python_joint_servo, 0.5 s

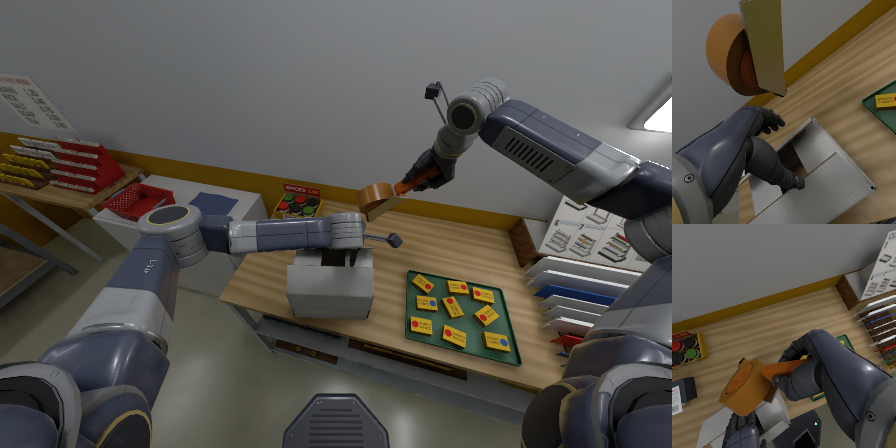R joints 44 99 -80 81 83 -83 106, 595 -195 475, 10 55 -83, 50 -75 -44, 15, tips 18 33 124, 19 64 125, 5 62 126, -12 50 117, -17 32 81. L joints 10 77 -95 90 40 -73 76, 507 -57 299, 2 -1 -100, -98 21 -2, 87, tips 15 4 125, 21 -98 125, 4 -98 125, -12 -99 122, -27 -99 105. Torso joints 823. Base. Head 0 47. Camera 116 -1 833, 67 0 -74, 0 -100 0
right.servo_j([0.765, 1.732, -1.401, 1.413, 1.455, -1.453, 1.858])
right.gripper.move(0.015)
right.move_thumb(0.018, 0.033, 0.124)
right.move_index(0.019, 0.064, 0.125)
right.move_middle(0.005, 0.062, 0.126)
right.move_ring(-0.012, 0.050, 0.117)
right.move_little(-0.017, 0.032, 0.081)
left.servo_j([0.181, 1.337, -1.656, 1.576, 0.690, -1.280, 1.328])
left.gripper.move(0.087)
left.move_thumb(0.015, 0.004, 0.125)
left.move_index(0.021, -0.098, 0.125)
left.move_middle(0.004, -0.098, 0.125)
left.move_ring(-0.012, -0.099, 0.122)
left.move_little(-0.027, -0.099, 0.105)
torso.move(0.823)
base.move(0.000, 0.000, 0.000)
head.move(0.001, 0.828)

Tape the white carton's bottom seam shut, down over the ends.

right.servo_j([0.870, 1.712, -1.350, 1.453, 1.516, -1.503, 1.953])
right.gripper.move(0.001)
right.move_thumb(0.018, 0.074, 0.101)
right.move_index(0.020, 0.041, 0.116)
right.move_middle(0.004, 0.045, 0.118)
right.move_ring(-0.011, 0.048, 0.117)
right.move_little(-0.017, 0.032, 0.082)
left.servo_j([0.077, 1.311, -1.665, 1.520, 0.656, -1.402, 1.518])
left.move_ring(-0.012, -0.098, 0.121)
